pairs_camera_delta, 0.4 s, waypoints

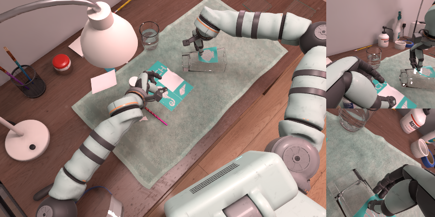R 131 -211 989, 15 61 77, -19 -75 63, 14, tips 13 26 105, 18 52 105, 3 53 105. L -5 -78 847, 68 0 73, 39 84 -37, 18, tips 13 -18 104, 13 -61 105, 5 -36 62. Camera 1658, 0 -40 -92

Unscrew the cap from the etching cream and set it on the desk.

R: position x=-2 y=-13 z=-31 rotation rx=+0.1 ry=+0.0 rz=+0.0 grip=-1 thumb thumb_x=-1 thumb_y=+0 thumb_z=-1 index index_x=-1 index_y=+1 index_z=+1 middle middle_x=+0 middle_y=+0 middle_z=+0 | L: position x=+0 y=+0 z=+0 grip=+1 thumb thumb_x=+0 thumb_y=+0 thumb_z=+1 index index_x=+0 index_y=+0 index_z=+1 middle middle_x=+0 middle_y=+0 middle_z=+0
